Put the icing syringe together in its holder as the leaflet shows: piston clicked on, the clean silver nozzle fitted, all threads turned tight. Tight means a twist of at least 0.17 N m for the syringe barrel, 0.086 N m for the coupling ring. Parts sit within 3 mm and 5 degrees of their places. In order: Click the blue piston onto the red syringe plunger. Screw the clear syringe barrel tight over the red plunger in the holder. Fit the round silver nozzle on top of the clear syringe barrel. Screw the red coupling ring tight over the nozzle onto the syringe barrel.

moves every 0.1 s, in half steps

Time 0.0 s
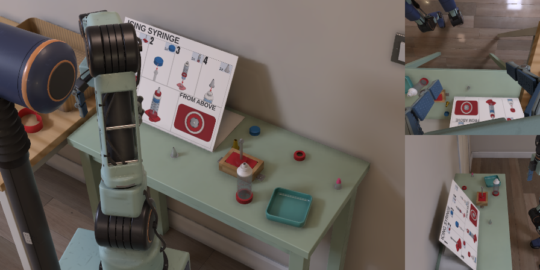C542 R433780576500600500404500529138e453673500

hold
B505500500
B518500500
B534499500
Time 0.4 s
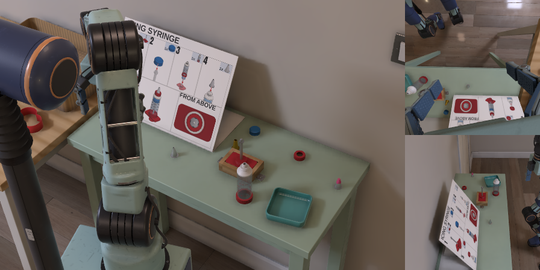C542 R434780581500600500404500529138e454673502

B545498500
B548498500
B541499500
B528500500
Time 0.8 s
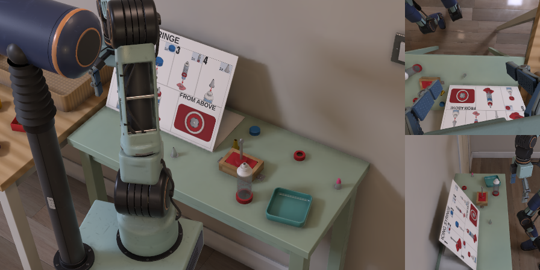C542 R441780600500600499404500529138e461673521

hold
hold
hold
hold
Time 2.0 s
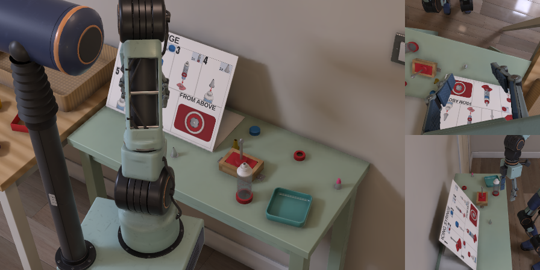C542 R455789605500600503400500506079e465674527

R602552531502492499464
R603552530502492499500
R604552532504492498500
R603552530504492498500
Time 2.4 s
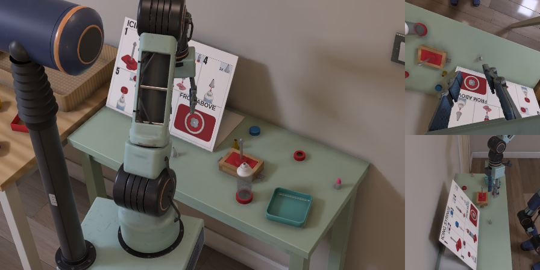C542 R478800612500600504400500499050e474679536

R602550531502492499500
R604552532502492499500
R604552532502492499500
R601552534504492498500
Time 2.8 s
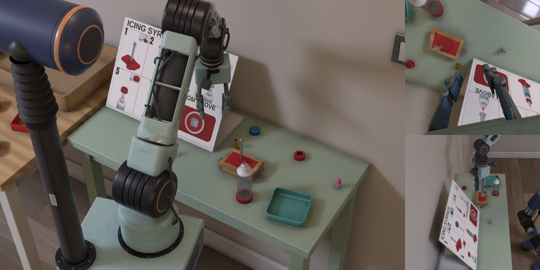C542 R500812619499600504400499493050e486688546

R600552537504492498500
R598554542504492498500
R594554548502492499500
R580556561502492499500
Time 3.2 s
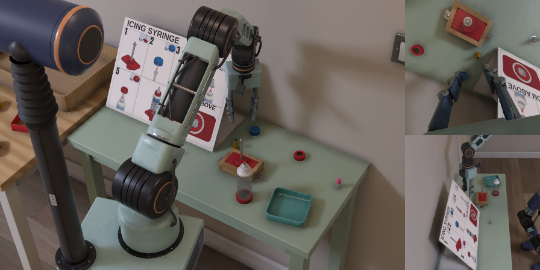C542 R521823629498600505401499487050e498701555

R563554573504492498500
R538546571504494498500
R517532558503496497500
R504514533
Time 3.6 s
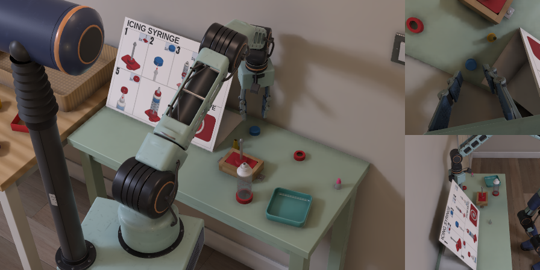C542 R529833642498600506402500482050e504719565

R499504513
R499498503502500499500
hold
R498502501
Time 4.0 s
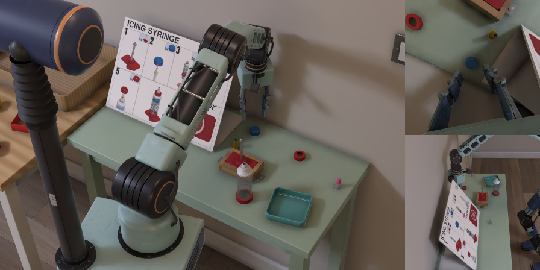C542 R529833643499600507402500482050e504720566

R500524500
R504546498
R505558498
R505556498
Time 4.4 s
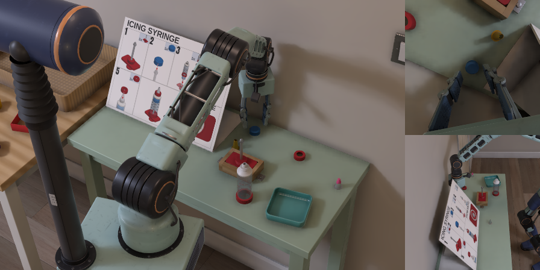C542 R529842642499600507402500483050e505725568

R504544498
R502528499
R500514500
hold
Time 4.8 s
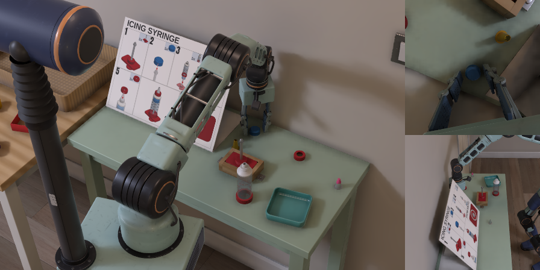C542 R530848642499600507402500483050e506729569

hold
hold
R500500500500500500460
R500500500500500500460
R500500500500500500460
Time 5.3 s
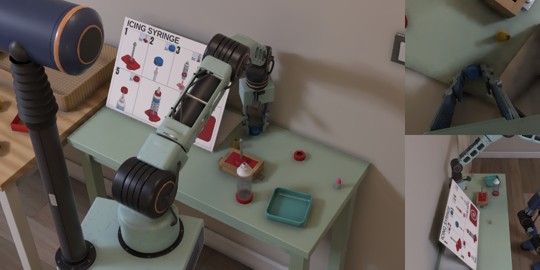C542 R530848642499600507402500483034e506729569

R500500500500500500461
hold
hold
R499482494500498500500
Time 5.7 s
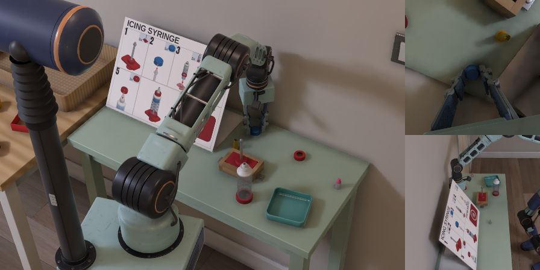C542 R530848642499600507402500482033e506729569

R497450484500496500500
R494424461
R488414433e501404438
R483412413e495396425
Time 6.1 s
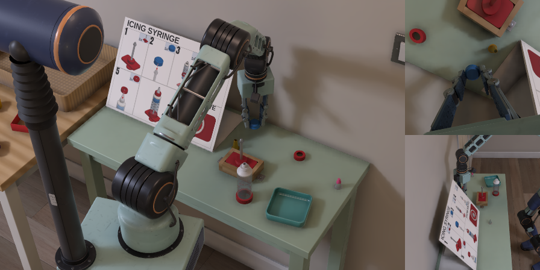C542 R528831632500600508402501481033e505713561

R476412408
R465416408
R457418410
R458428420497498503500
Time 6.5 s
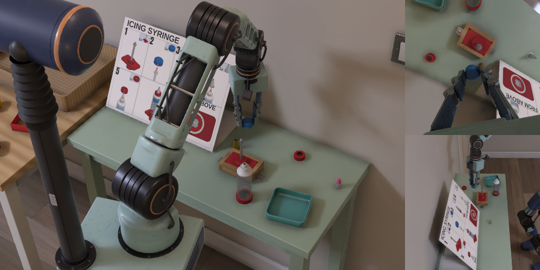C542 R520813612500600508402501480033e499692543

R465442437
R479464459
R490486483
hold
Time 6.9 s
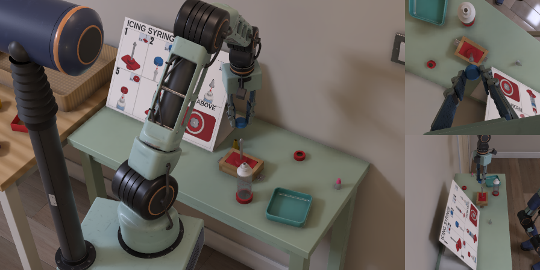C542 R516806605499600507402500480033e493684534

hold
hold
R502522490
R503546483
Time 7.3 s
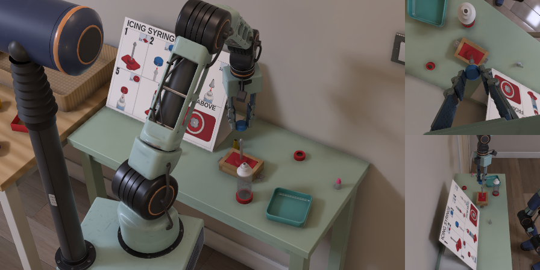C542 R517810603498600507402500480033e494684535

R504552485
R503542492
R500530496
R499522498
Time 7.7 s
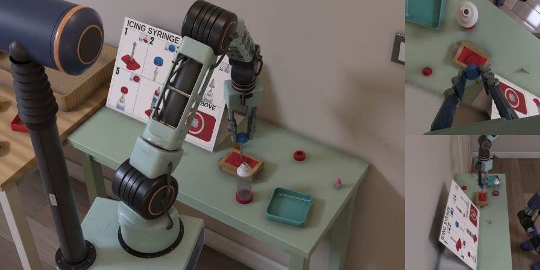C542 R517818602498600507402500480033e497687537

R500512500
hold
hold
R500506500
R500510500
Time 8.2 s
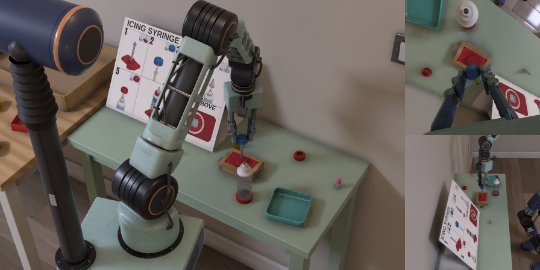C542 R517819602498600507402500480033e497688538

R500514500
R500520500
R500522500
R500522500
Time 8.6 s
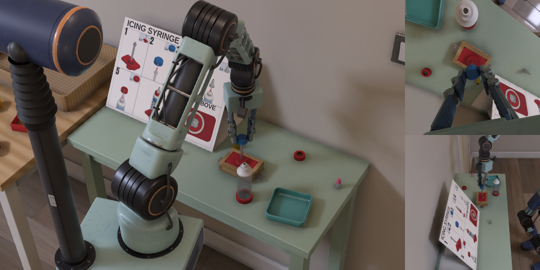C542 R517820602498600507402500480033e497688538

hold
hold
R502514499
R502510499
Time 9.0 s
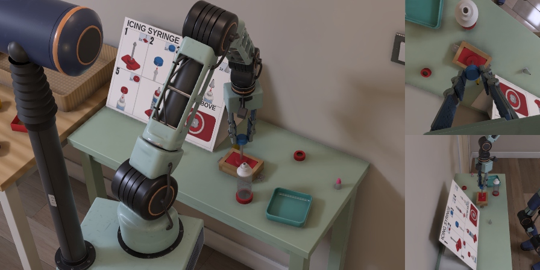C542 R517820602498600507402500480033e498688538

R500504500
R500502500
R500500500
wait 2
R500500500500498500525
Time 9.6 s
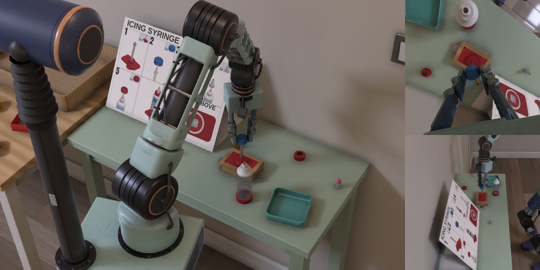C542 R517820602498600507402500480033e497688538

hold
hold
hold
hold
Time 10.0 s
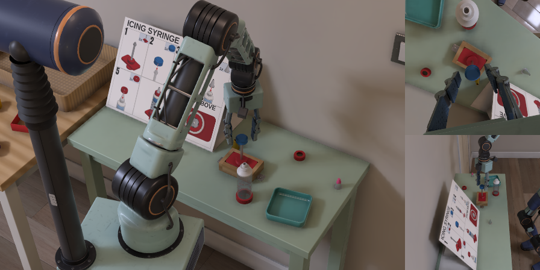C542 R517820602498600507402500479058e498688538

hold
R501486497499498498500
R500460496499492498500
R502448475497472499500
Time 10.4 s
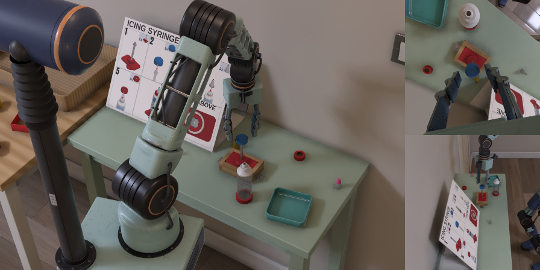C542 R517814601499600507404501474058e496686536

R506460436495444498500
R507478409493432499500
R508490400492434497500
R507500409494444496500
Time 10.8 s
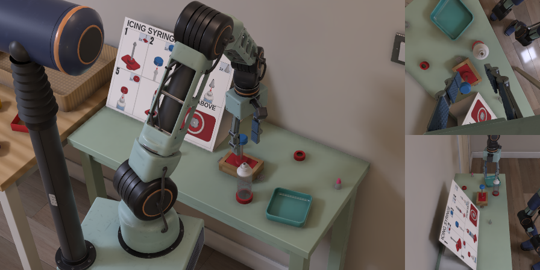C542 R519810582499600502427501432058e494680524

R506502430495456498500
R505502456497472499500
R503500481497488499500
R500500496
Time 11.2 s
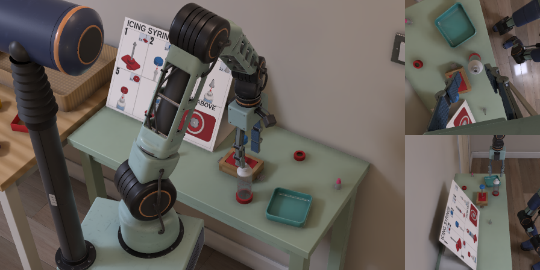C542 R519810574500600500439501420058e492678518

hold
hold
R492526501
R485552500
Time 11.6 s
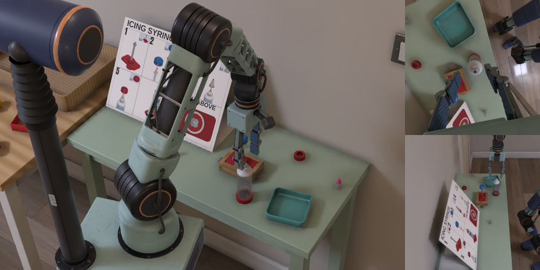C542 R518814574500600500439500421058e493678519

R489566500
R497564499
R500556500
R500540500
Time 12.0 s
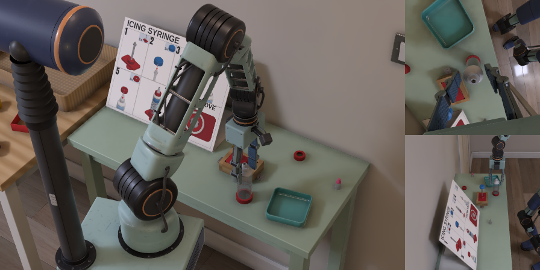C542 R517827574500600500439500421058e500684527

R500520500
hold
hold
R500500500
R500500500500500500460
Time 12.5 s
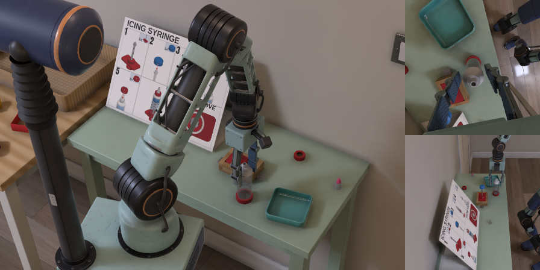C542 R517828574500600500439500421058e501685528

R500500500500500500460
R500500500500500500460
R500500500500500500460
R500500500500500500460
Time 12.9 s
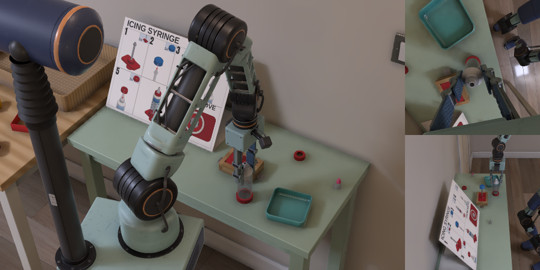C542 R517828574500600500439500421041e501685528

hold
R500496500500498500500
R501470502500490500500
R501440506500478500500
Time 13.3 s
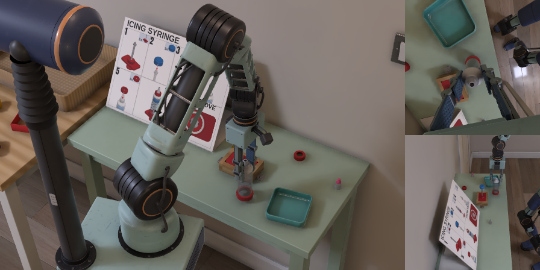C542 R518824574500600500444500417041e500684527

R500418520500448500500
R499410533498418501500
R499412538499406503500
R499418542499402503500
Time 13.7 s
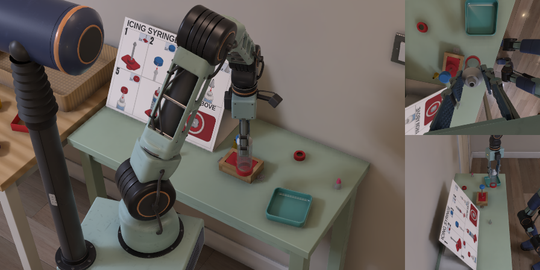C542 R518805581500600500500500400041e496679518

R499426547500402500500e512502484
R500434555500402500500
R500450559500402500500
R499468566500404500500
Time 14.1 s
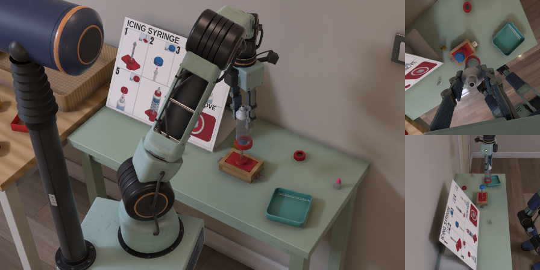C542 R517792593501600500567500426041e500680516

R496490565500414500500
R497504558501430502500
R499506533501458502500
R500502511
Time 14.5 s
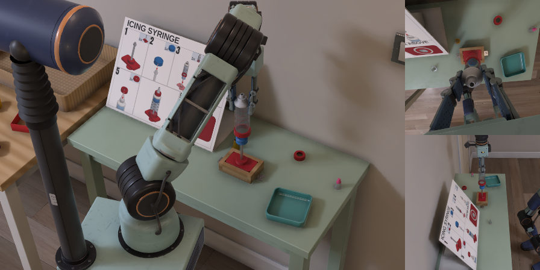C542 R517792603499600500592500461041e508687523

R500500500502498499500
R499500498
hold
R500502500
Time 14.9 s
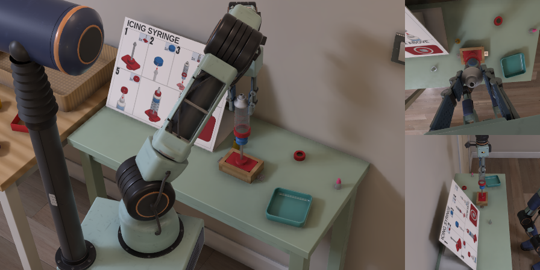C542 R517792602500600500592500461041e508687522

R498518501
R496534500
R496540500
R498542501
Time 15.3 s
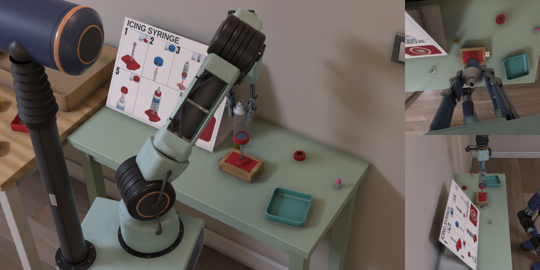C542 R516799602500600500592500461041e510689524

R500556500
R500570500
R500568500
R500558500
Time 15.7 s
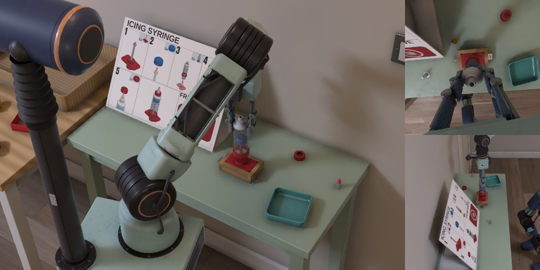C542 R516813602500600500592500461041e514694529

R500538500
R500524500
R500518500
R499518498
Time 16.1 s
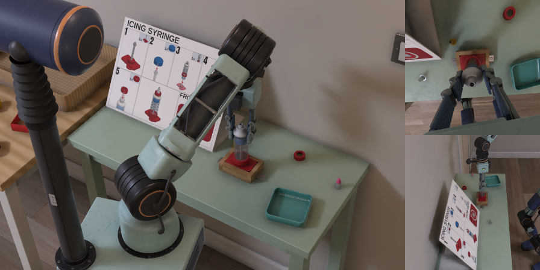C542 R516819602500600500592500461041e515697532

hold
R500508500
hold
hold
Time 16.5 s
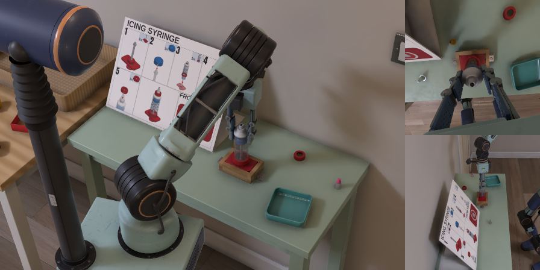C542 R517819602499600501592501461041e516697532

R498508501499544498500
R498508501499588498500
R498506501499602498500
R500506500499604498500
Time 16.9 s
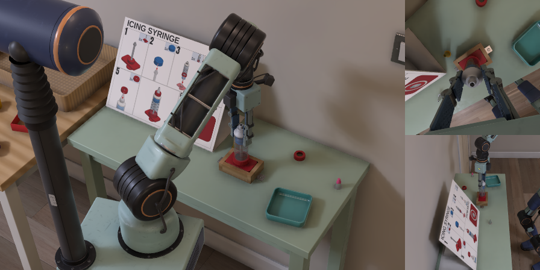C542 R516819602500600501553501415040e511694534

R500506500500604500500
R500504500500608500500
R498504501500606500500
R500502500500600500500
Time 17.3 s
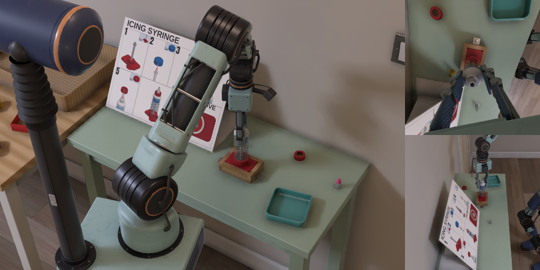C542 R517819602500600501478501402040e504691537

R500502500500576500500
R500502500500552500500
R500502500500538500500
R500502500500534500500
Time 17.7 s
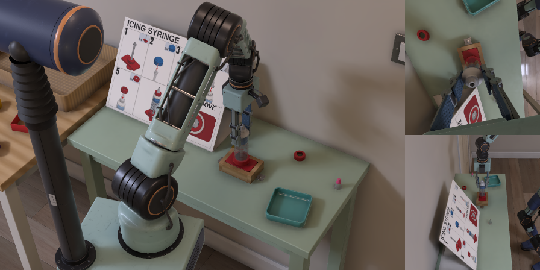C542 R517819602500600500443500418040e500690539

R500502500500534500500
R500502500500540500500
R500502500500564500500
R498502501500590500500
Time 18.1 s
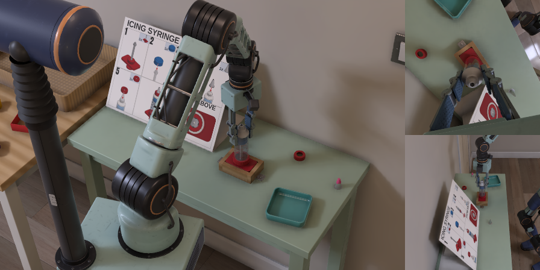C542 R517819602500600500415500447040e497689541

R498502501500602500500
R498502501501606502500
R498502501503606501500
R498502501502604499500
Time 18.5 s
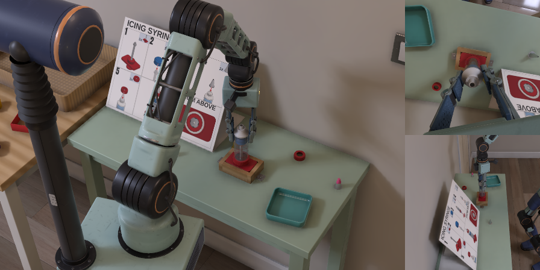C542 R517819602500600500403500523041e490688544

R499502503500604500500
R499502503501604502500
R499502503503604501500
R499502503502604499500
